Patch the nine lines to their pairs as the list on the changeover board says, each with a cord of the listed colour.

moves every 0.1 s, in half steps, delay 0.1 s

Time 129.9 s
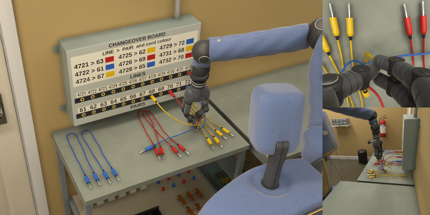C537 R543803627498600508405500470000t500493677i515505677m485506678e646683598

R507542448503488503500
R505544453505488502500e509522507
R506546455504490500500e503520507
R505544457503492501500e503524507
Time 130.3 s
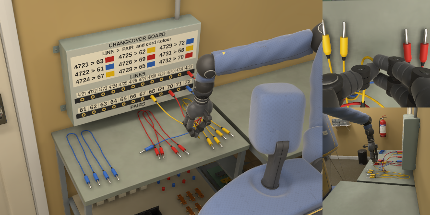C537 R544813617496599511408500461000t500493677i515504677m485506678e648687599

R503538464501492502500e507526508
R502528473501492502500e505522507
R503520480
R501510487501498502500
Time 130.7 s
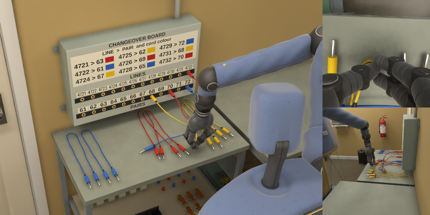C537 R545822610494599512410500456000t500493677i515504677m485506678e648691600

R500500494
hold
hold
hold
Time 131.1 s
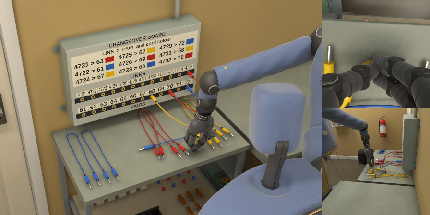C537 R545822609493599513411500455000t500493677i515504677m485506678e649691600

R499502498
R499506498t500507496i500497498m500496497
R499504498t500494498i500509500m500507499
Rt500485500i500516501m500515500
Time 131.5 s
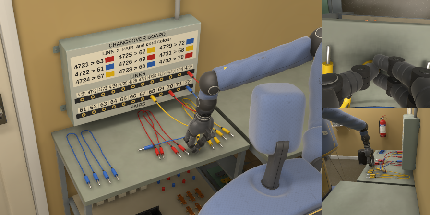C537 R545824609493599512411500455000t500492676i515505677m485507677e649692601

Rt500483501i500517501m500516501
Ri500512501
Rt500496500i500505500m500505500
Rm500501500
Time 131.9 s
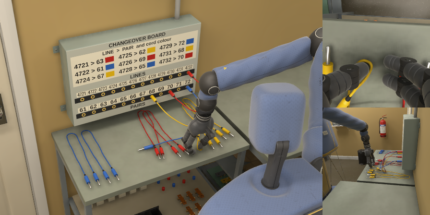C537 R545824609493599512411500455023t500476677i515522678m485522678e649692601

hold
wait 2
R499494498t500499500i500501500m500501500
R499480498497500497500
R499458498494500496500
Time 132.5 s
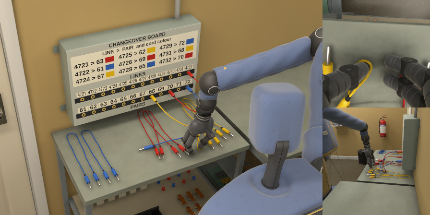C537 R545823609494599512411500455023t500477676i515522678m485522678e649691600

R498426501491502495500e503462486
R498400501491502495500e504448479
R500380504491504495500e507442476
R499372509491508495500e507442474
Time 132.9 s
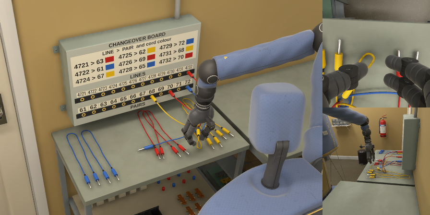C537 R545806610497600506410500456024t500476676i515523678m485523678e650680596

R499370513497510497500e508444471
R500372517499512498500e508446471
R502378532499524498500e503452475
R503396551499538498500e492458480
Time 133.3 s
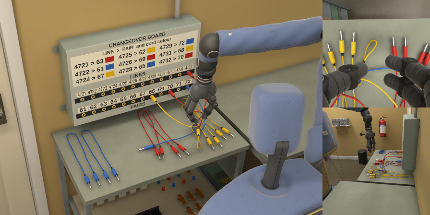C537 R546778614498600504406499465024t500476676i515523678m485523678e652668589

R505454573501552497500e477466485
R506514586502560499500e471494503
R504570569502546499500e478536526
R503608540502528499500e487560537
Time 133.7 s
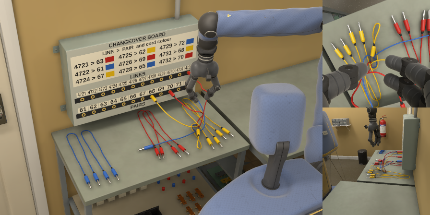C537 R547772630500600503400500503024t500476676i515523678m485523678e647666590

R503616518502514499500e491564536
R503604507503506501500e495564532
R501578502503504501500e502560527
R500550500e502548521
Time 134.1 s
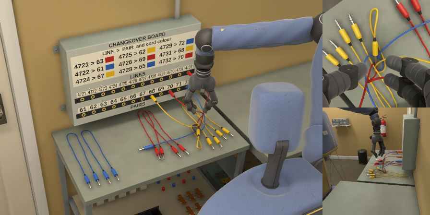C537 R548796635501600503401500513024t500476676i515523678m485523678e646679596

R499524498e500524511
Re501510504
hold
hold
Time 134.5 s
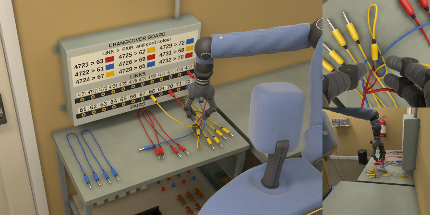C537 R548801635501600504401500514024t500476676i515523678m485523678e646682597

R500516496502496499500t500503500i500497500m500497500
R502540495502490499500t500503499i500498499m500498499
R503566492504486499500t500502500i500497500m500497500
R503580492504484499500t500504499i500497499m500497499e491538516
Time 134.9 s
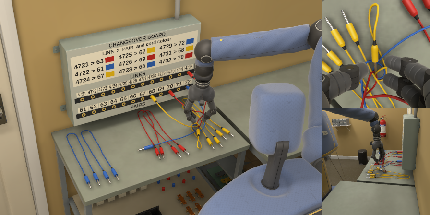C537 R548808634501600505400500508020t500478676i515521678m485521677e645686599

R503570492502488499500t500501501i500499501m500499501e491534514
R500548496t500504499i500497499m500497499
R500532496t500499501i500501501m500501501
R499520496e506532509
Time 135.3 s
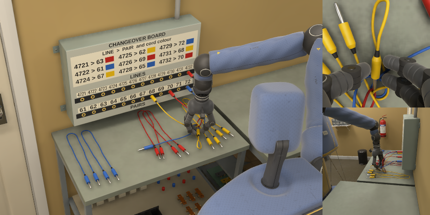C537 R549822634501600506400501502015t500481676i515518677m485519677e644692602

R499510498i500501501m500501501e503528507
hold
R501502497t500505500i500495500m500498501
Ri500494500
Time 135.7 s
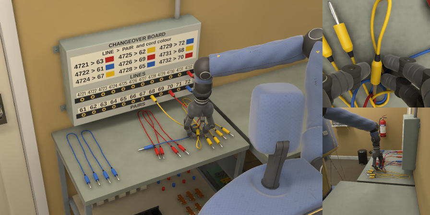C537 R549824634501600507400501502016t500480677i515519678m485518677e645694602

Rt500505500i500494500m500497501
Rt500501500i500498500m500501501
Rt500508497i500494497m500496499
Rt500514494i500489495m500492497
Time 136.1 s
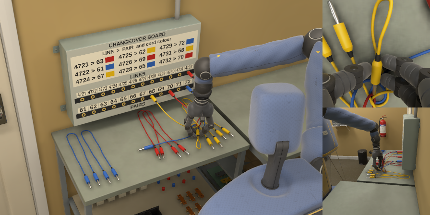C537 R549824634500600507400500502012t500482677i515516679m485517677e645694602

Rt500518492i500486494m500488496
Ri500487495
Rt500516493
hold
